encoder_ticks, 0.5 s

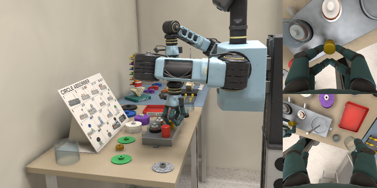R joints 84 75 -55 123 -75 114 -59, 362 -299 262, 1 0 -100, 34 -94 0, 112, tips 19 -66 131, 19 66 131, -19 66 131, -19 -66 131. L joints 95 3 -103 107 -90 78 -19, 314 -65 67, 2 2 -100, -53 -85 -3, 20, tips 19 17 130, 19 -19 131, -19 -5 126, -19 4 126. Torso joints 705. Base. Camera 77 1169 506, 29 -93 -23, -96 -28 -5
3004,2896,1417,3448,1194,3350,1382,112,19,-66,131,19,66,131,-19,66,131,-19,-66,131,3131,2087,871,3265,1025,2930,1832,20,19,17,130,19,-19,131,-19,-5,126,-19,4,126,705,0,0,2048

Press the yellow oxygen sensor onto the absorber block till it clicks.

3004,2894,1416,3442,1192,3351,1378,112,19,-66,131,19,66,131,-19,66,131,-19,-66,131,3117,2081,856,3252,1014,2920,1827,5,19,-13,114,19,25,102,-19,22,106,-19,-22,105,704,0,0,2048
